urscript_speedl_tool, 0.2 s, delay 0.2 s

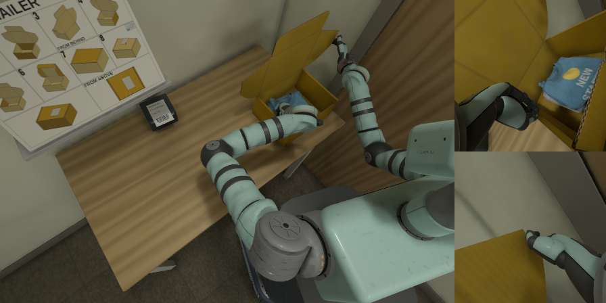R 417 668 793, -77 12 63, 64 0 77, 0, tips 41 71 62, 18 70 105, 4 67 105. L 231 766 498, -4 100 7, 24 7 -97, 0, tips 12 -38 101, 19 -43 104, 3 -40 104. Base. Camera 897, 3 91 42, 100 -3 0

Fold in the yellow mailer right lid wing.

speedl(in_tool([-0.002, -0.010, -0.022, 0.00, 0.00, 0.00]), a=5) # right
rq_move(255) # right
set_thumb([0.000, 0.000, 0.000]) # right
set_index([0.004, -0.001, 0.005]) # right
set_middle([0.000, 0.000, 0.000]) # right
speedl(in_tool([0.000, 0.000, 0.000, 0.00, 0.00, 0.00]), a=5) # left
rq_move(255) # left
set_thumb([0.000, 0.000, 0.000]) # left
set_index([0.000, 0.000, 0.000]) # left
set_middle([0.000, 0.000, 0.000]) # left
set_base([0.000, 0.000, 0.00])
